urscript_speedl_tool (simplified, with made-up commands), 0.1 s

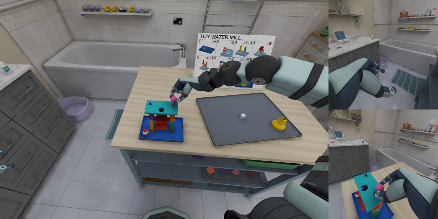R 37 345 363, -57 77 -29, -44 0 90, 9, tips 14 24 105, 13 53 105, 6 38 53, -9 36 47. L -466 396 157, 46 68 58, 79 -1 -62, 30, tips 13 -10 104, 12 -69 105, 5 -36 62, -9 -34 55. Base. Head -12 48. Camera 548, 0 74 67, 100 0 0

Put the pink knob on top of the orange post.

right: speedl(in_tool([-0.029, -0.001, 0.036, -0.04, 0.02, -0.04]), a=5)
right: rq_move(255)
right: set_thumb([0.000, 0.000, 0.000])
right: set_index([0.000, 0.000, 0.000])
right: set_middle([0.000, 0.000, 0.000])
right: set_ring([0.000, 0.000, 0.000])
left: speedl(in_tool([0.000, 0.000, 0.000, 0.00, 0.00, 0.00]), a=5)
left: rq_move(158)
left: set_thumb([0.000, 0.000, 0.000])
left: set_index([0.000, 0.000, 0.000])
left: set_middle([0.000, 0.000, 0.000])
left: set_ring([0.000, 0.000, 0.000])
set_base([0.000, 0.000, 0.00])
set_head([0.00, 0.00])
